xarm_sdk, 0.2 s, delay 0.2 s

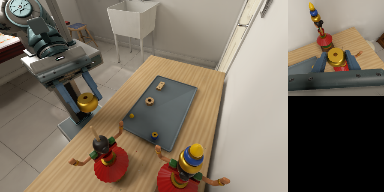R 624 -120 358, 76 -10 -64, -14 -99 -1, 46. Base. Camera 870 -194 596, -46 52 -72, 76 64 -2
arm.set_servo_cartesian([623.6, -119.9, 358.5, -179.5, -50.4, -8.2])
arm.set_gripper_position(359)
base.move(0.0, 0.0, 0.0)

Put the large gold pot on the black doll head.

arm.set_servo_cartesian([643.2, -133.7, 358.1, -179.5, -50.3, -8.2])
arm.set_gripper_position(282)
